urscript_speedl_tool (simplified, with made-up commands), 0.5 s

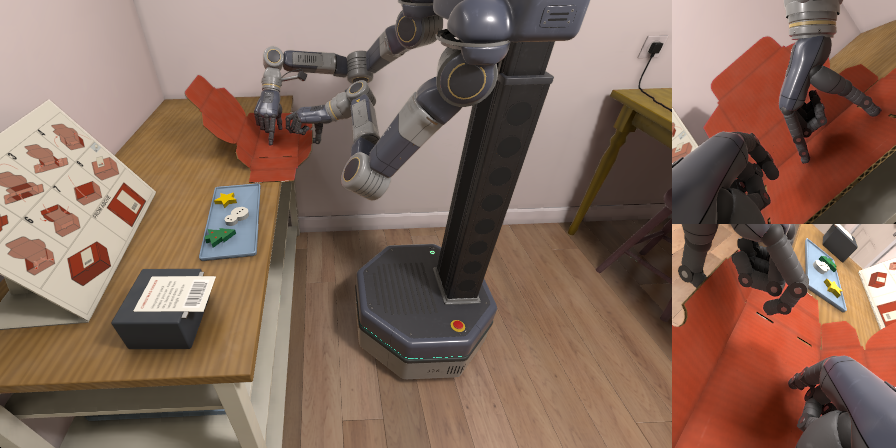R -215 538 1152, -1 100 0, -15 0 -99, 72, tips 16 -13 122, 15 106 124, 6 44 75, -10 40 66, -21 39 60. L -123 511 1065, -42 91 5, 90 42 -11, 35, tips 15 -12 110, 16 -80 109, 6 -43 75, -10 -40 66, -21 -39 60. Base. Camera 1310, -1 63 78, 100 2 0

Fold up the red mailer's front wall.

right: speedl(in_tool([0.000, 0.000, 0.000, 0.00, 0.00, 0.00]), a=5)
right: rq_move(70)
right: set_thumb([0.000, 0.006, -0.002])
right: set_index([0.000, 0.000, 0.000])
right: set_middle([0.000, 0.000, 0.000])
right: set_ring([0.000, 0.000, 0.000])
right: set_little([0.000, 0.000, 0.000])
left: speedl(in_tool([-0.014, -0.084, 0.013, 0.00, 0.00, 0.00]), a=5)
left: rq_move(174)
left: set_thumb([-0.001, -0.002, -0.001])
left: set_index([0.000, 0.000, 0.000])
left: set_middle([0.000, 0.000, 0.000])
left: set_ring([0.000, 0.000, 0.000])
left: set_little([0.000, 0.000, 0.000])
set_base([0.000, 0.000, 0.000])
